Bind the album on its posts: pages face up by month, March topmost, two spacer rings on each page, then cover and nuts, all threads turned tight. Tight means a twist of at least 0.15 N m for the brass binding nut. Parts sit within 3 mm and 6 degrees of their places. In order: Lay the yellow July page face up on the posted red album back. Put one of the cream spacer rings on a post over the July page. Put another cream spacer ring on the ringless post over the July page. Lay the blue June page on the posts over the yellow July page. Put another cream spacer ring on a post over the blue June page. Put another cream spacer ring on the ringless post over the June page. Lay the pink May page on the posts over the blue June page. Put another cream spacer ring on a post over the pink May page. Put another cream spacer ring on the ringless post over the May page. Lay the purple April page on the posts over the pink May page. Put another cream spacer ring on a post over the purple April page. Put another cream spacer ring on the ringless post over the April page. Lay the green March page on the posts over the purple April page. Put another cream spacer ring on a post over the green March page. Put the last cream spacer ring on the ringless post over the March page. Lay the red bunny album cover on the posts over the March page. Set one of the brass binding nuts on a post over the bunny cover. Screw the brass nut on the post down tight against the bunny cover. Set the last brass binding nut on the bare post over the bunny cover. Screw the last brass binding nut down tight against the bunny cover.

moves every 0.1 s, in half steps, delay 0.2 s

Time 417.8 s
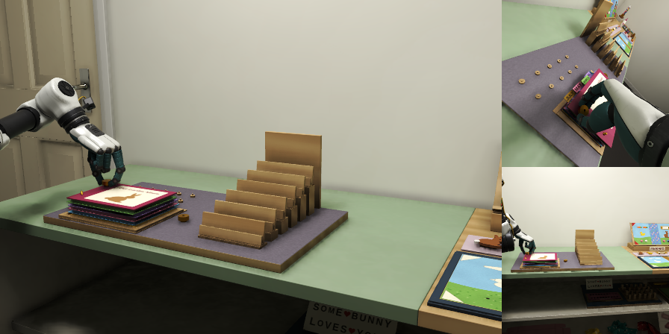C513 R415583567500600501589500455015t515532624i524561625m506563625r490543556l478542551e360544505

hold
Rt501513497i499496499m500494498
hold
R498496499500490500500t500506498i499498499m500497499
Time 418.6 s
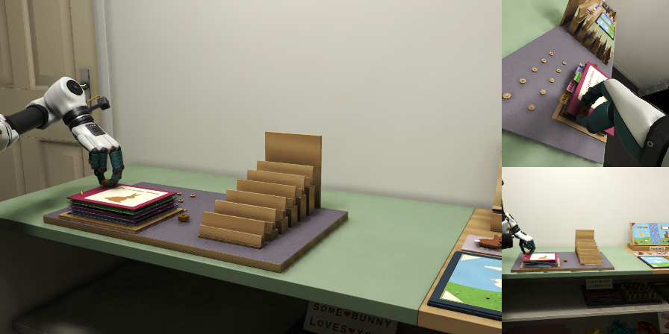C513 R415583567500600500590500456018t516529624i524561625m506563624r490543556l478542551e361544505

R495496496503380500500m500503500
R497496498502378501500t500499500
R498496499500376500500i500502500
R498496499501376498500r500499502l500499501
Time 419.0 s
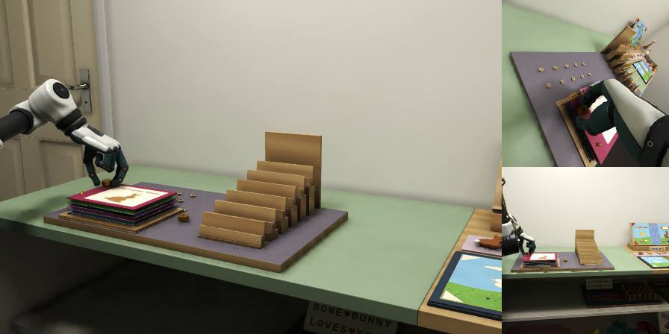C513 R414583566499600500596501529026t515526624i524565625m506568625r490543556l478542551e364545484

R498496499503376500500
R498496499502382501500
R497496500502390501500r500500501l500500501
R499494502502398501500i500501500r500500501l501500502
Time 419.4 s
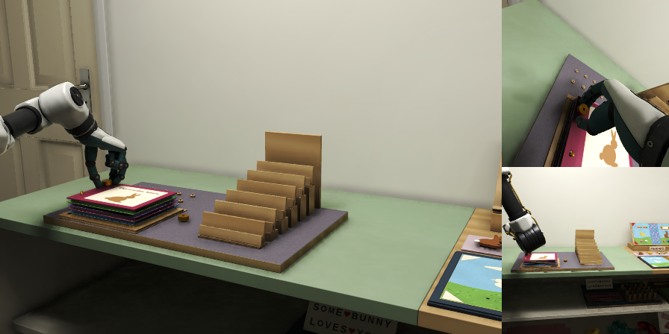C513 R415583566500600499546501589027t515526624i524567625m506568625r490542558l478541552e385534466

R499494502502406501500r500500501
R500496503502410501500
R500496503500412503500
R500496503500410503500
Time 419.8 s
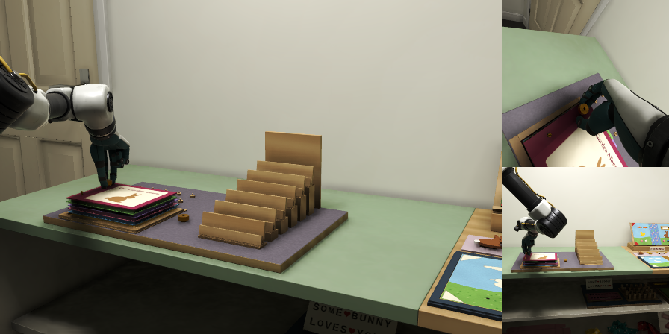C513 R415583566501600499477501597027t516526624i524568625m506568625r490542559l479541554e403520466

R502494501502410501500t499499500
R500494503502404501500m500501500r500499501l500500501
R499494504500394500500
R496496505499386502500
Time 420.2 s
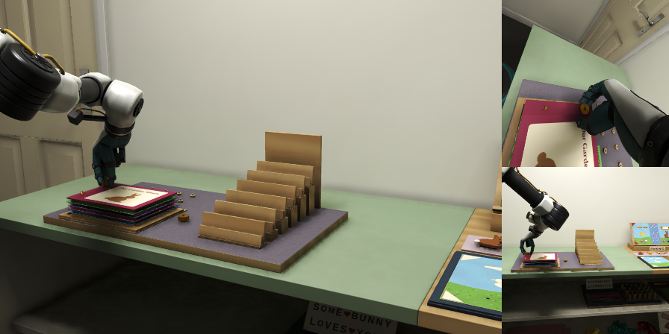C513 R416583566501600500432501573028t515526624i524569625m506568625r490542559l479541554e408518477

R495496504500382500500
R493494502499400502500r500500502l500499502
R493494502499438502500l501498503
Rt500499500i500501500
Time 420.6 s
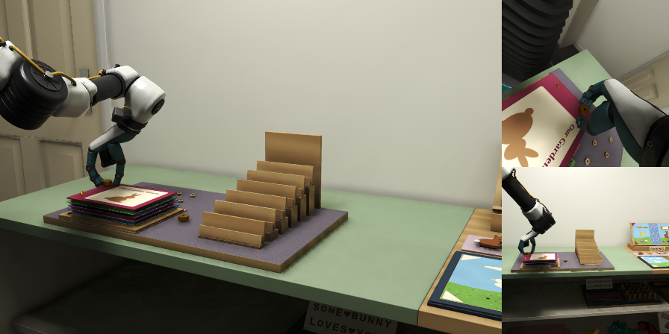C513 R415583567500600501400500509028t515525624i524568625m506569625r490541560l478540555e402526499

Rr500500502l501499502
Rr500500502l500500502
hold
Rr500500502
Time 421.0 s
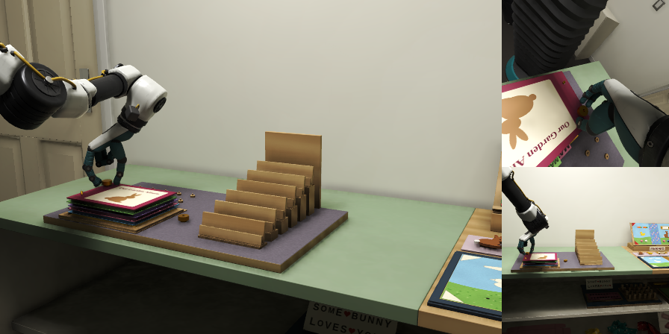C513 R415583567499600500400499498030t515525624i524569625m506569625r490541564l479539558e400526503

R497498500501502498500t500504500i500495500m500496500r500500502
R497498500501506498500
R498498499500510500500i500495500m500496501
R498496499500510500500t500503501i500496500m500496501
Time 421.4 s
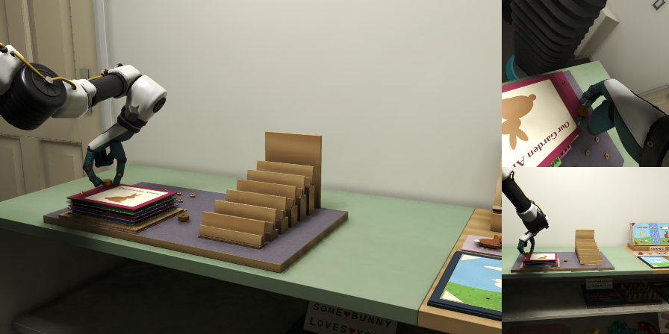C513 R415583567500600500400500500024t515527624i524566625m506566625r490541565l479539559e400526503

R498496499500510500500
R498496499500510500500t500503500
R498498499500514500500t501506498i499497499m500497498
R498498499500522500500t501512496i499494498m500493497r500500497l501501498
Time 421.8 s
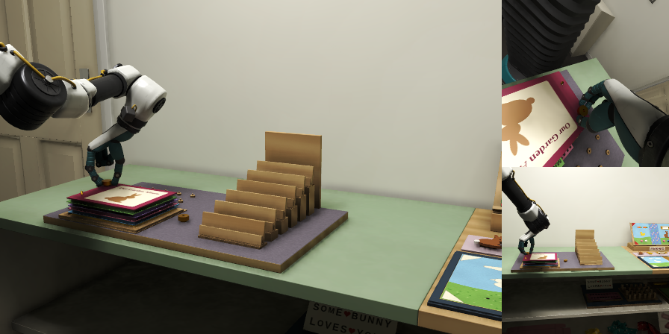C513 R415583567500600500400500507019t515529625i524563626m506563626r490541566l479539559e401526501

R500498497500542500500
R502496497500576497500t501507498i499495499m500496499l501500497
R502496497501600498500r500500497l500500498
R501496496500608500500t502507498i499494498m500495498l500500498
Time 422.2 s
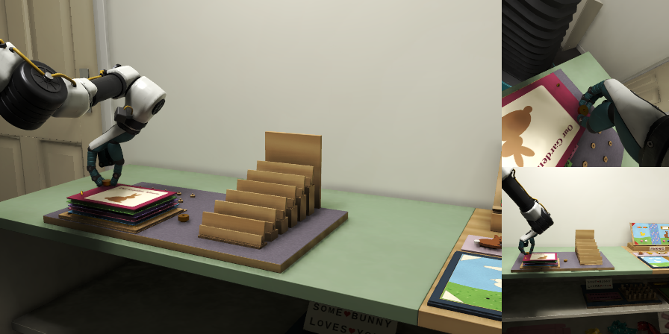C513 R415583567500600500406500533016t515532624i524562625m506562625r490541563l479539557e404524492

R501498496500604500500t501508498m500494497r500500497l500500498
R498498496500598500500t501507498m500493497r500500497l500501498
R497498498501592498500i498493498l500501498
R497496498501588498500t502508498i498492498m500492497r499501497l500501498
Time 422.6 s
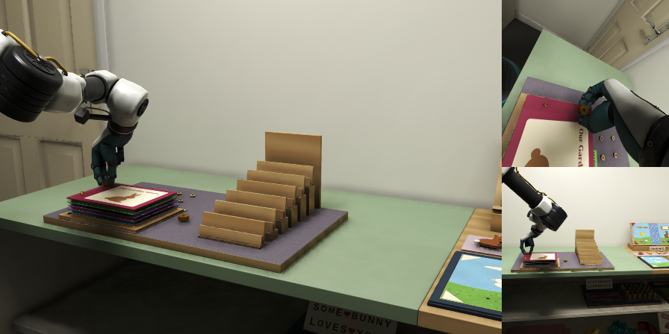C513 R415583566500600499449501586016t515532623i525563625m506563625r491541560l479540554e408518472

R496496499501590498500l500501498
R496498499501588498500
R496498499501594498500r500501499l500501499
R496498499498602499500
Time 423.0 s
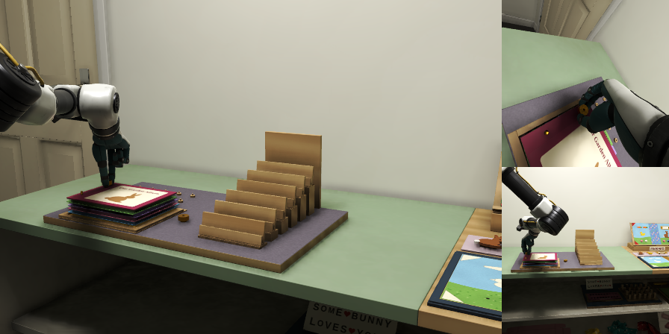C513 R415583566499600500504500600016t515532624i524562625m507562625r490541557l478541552e399524464

R497498500498610499500t502507498i498494498m499494498r500501499l500501499
R496498502498616499500m499495498r500501499
R496498502498618499500t501506499
R496498502498620499500i499494498
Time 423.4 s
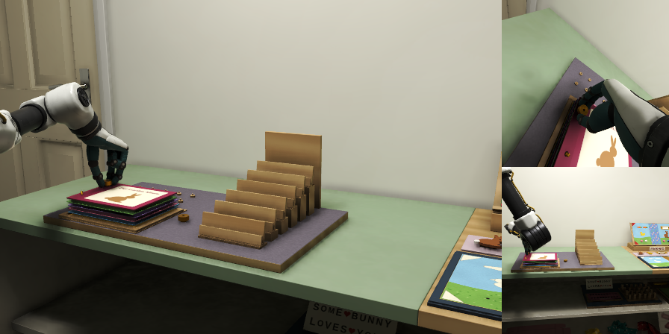C513 R414583567499600501574500567016t515531624i524562625m506562625r490543556l478542551e377539470

R496496502498622499500
R496496502498622499500t501507498
R498496503497622500500
R502498501497622500500t501505499i499495499
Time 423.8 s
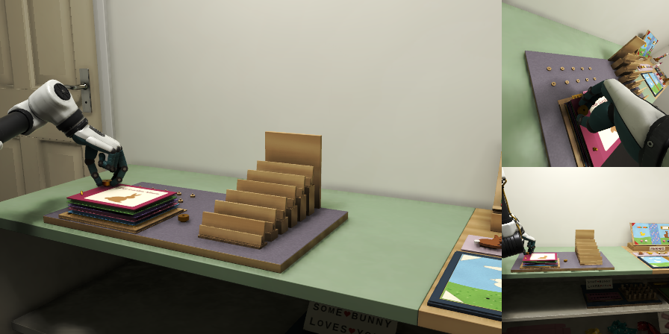C513 R414583567499600501600501505016t515531624i524562625m506562625r490543556l478542551e361546490

R502496501496600499500
R500496500497560498500t502507498
Rt503507498i499497499m501497499
Rt503506498m501498499
